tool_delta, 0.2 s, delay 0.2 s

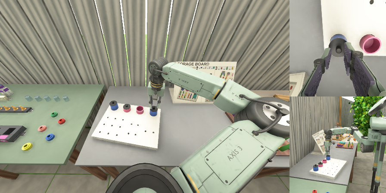R 60 445 412, 0 100 0, -99 0 17, 27. Base. Head 0 42. Camera 553, 0 68 74, 100 0 0

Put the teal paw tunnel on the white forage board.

R503445466500500495546 B500500500 E501500
